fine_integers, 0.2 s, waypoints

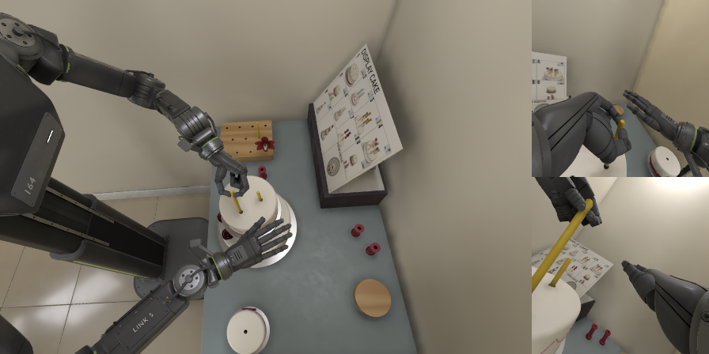R 558 -141 303, 55 39 -74, 73 20 65, 25, tips 46 87 63, 23 121 81, 4 128 86, -15 122 82, -34 103 71. L 493 -59 383, -8 -81 -58, -100 9 2, 0, tips 15 -29 90, 16 -45 91, 5 -38 53, -9 -35 48, -17 -32 45. Base. Camera 597 -308 953, -3 46 -89, 100 -7 -7
55831,-14050,30301,15485,22361,9955,2470,4622,8720,6286,2257,12053,8118,383,12847,8576,-1480,12177,8181,-3364,10335,7135,49297,-5888,38336,15691,-17022,7837,0,1477,-2914,8993,1629,-4522,9146,550,-3769,5251,-860,-3518,4770,-1707,-3214,4457,0,0,0

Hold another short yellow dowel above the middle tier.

55847,-14057,30302,15487,22363,9948,2461,4612,8751,6302,2242,12089,8084,384,12848,8573,-1445,12212,8146,-3331,10268,7182,49238,-5874,37248,15782,-17146,7766,0,1571,-3509,8765,1695,-3945,8879,551,-3771,5244,-887,-3543,4715,-1637,-3206,4495,-12,18,0
